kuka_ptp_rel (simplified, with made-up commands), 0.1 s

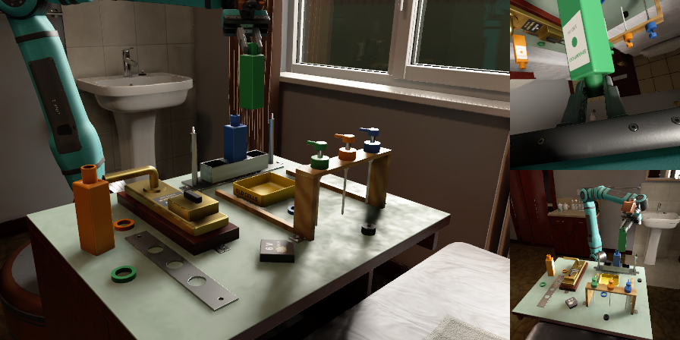R joints -50 -18 113 -57 80 89, 483 216 320, 72 -43 -55, 51 86 0, 23. Camera 1263 -512 386, -68 65 -33, 69 73 1

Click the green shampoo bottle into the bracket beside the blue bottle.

PTP_REL {A1 -1.25, A2 0.81, A3 0.83, A4 0.33, A5 1.28, A6 2.38}
GRIP(0.0)
